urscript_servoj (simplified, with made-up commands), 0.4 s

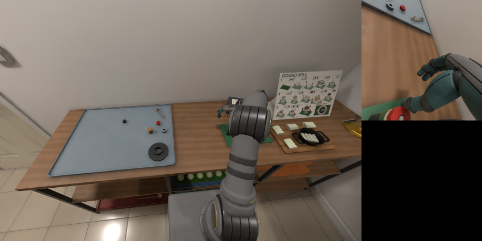R joints 10 34 -29 87 58 68 -104, 514 -152 115, 0 0 -100, 71 70 -1, 48, tips 17 11 105, 20 72 106, 6 72 105. Torso joints 489. Base. Head -6 47. Camera 19 151 661, 68 -7 -73, -10 -99 0
servoj([0.1690, 0.5933, -0.5104, 1.5124, 1.0095, 1.1858, -1.8193])
rq_move(104)
set_thumb([0.017, 0.011, 0.105])
set_index([0.020, 0.072, 0.106])
set_middle([0.006, 0.072, 0.105])
set_torso([0.489])
set_base([0.000, 0.000, 0.0000])
set_head([-0.1008, 0.8204])

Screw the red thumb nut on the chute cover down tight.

servoj([0.2415, 0.6637, -0.5070, 1.4040, 1.0169, 1.2443, -1.8308])
rq_move(86)
set_thumb([0.010, 0.006, 0.104])
set_middle([0.006, 0.073, 0.105])
set_base([0.000, 0.000, 0.0001])
set_head([-0.1033, 0.8198])
